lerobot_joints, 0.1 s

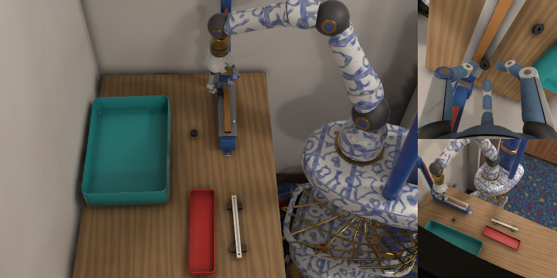R joints 18 26 20 89 -9 66 -13, 548 -20 120, 1 1 -100, 95 31 1, 39, tips 0 -28 147, 24 14 146, -24 14 147. Torso joints 399. Camera 159 1132 1448, 21 -56 -80, -94 -33 -2
{"j1.pos": 17.5, "j2.pos": 26.1, "j3.pos": 20.5, "j4.pos": 89.0, "j5.pos": -9.3, "j6.pos": 65.9, "j7.pos": -13.3, "grip.pos": 28, "thumb_x.pos": 0.0, "thumb_y.pos": -27.7, "thumb_z.pos": 146.5, "index_x.pos": 23.7, "index_y.pos": 13.6, "index_z.pos": 146.3, "middle_x.pos": -24.1, "middle_y.pos": 13.7, "middle_z.pos": 147.1, "t1.pos": 399.2}

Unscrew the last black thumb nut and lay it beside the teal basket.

{"j1.pos": 18.0, "j2.pos": 26.4, "j3.pos": 20.0, "j4.pos": 89.9, "j5.pos": -9.1, "j6.pos": 65.0, "j7.pos": -12.8, "grip.pos": 28, "thumb_x.pos": 0.0, "thumb_y.pos": -27.8, "thumb_z.pos": 146.5, "index_x.pos": 24.0, "index_y.pos": 13.7, "index_z.pos": 146.4, "middle_x.pos": -24.1, "middle_y.pos": 13.8, "middle_z.pos": 147.0, "t1.pos": 399.2}
